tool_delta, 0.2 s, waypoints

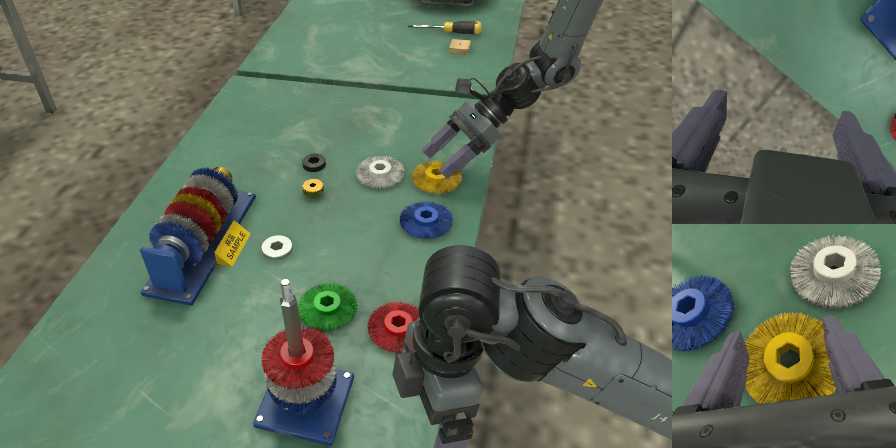R 156 801 1055, -75 60 -28, -35 0 94, 64. L 61 661 391, -12 99 -3, -23 0 97, 94. Base. Camera 850, -4 67 74, 100 6 0

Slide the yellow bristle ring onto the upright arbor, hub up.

R490500510499500500473 L500500500
